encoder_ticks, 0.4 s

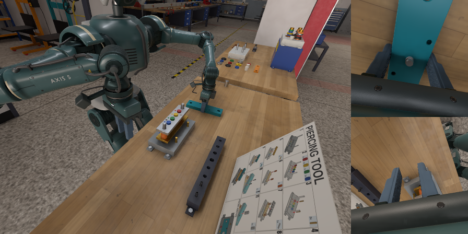R joints 92 82 -78 124 99 -102 -32, 338 -347 202, -1 1 -100, -97 26 1, 28. L joints 84 46 -104 108 -100 74 -111, 418 187 14, -1 1 -100, -7 100 1, 56. Torso joints 424. Base. Camera 626 -613 549, -35 72 -61, 88 47 6
3096,2984,1165,3460,3178,890,1681,28,2999,2568,864,3280,907,2893,782,56,424,0,0,2048

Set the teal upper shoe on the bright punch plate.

3093,2987,1164,3463,3176,894,1680,28,3063,2578,889,3314,967,2948,875,45,427,0,0,2048
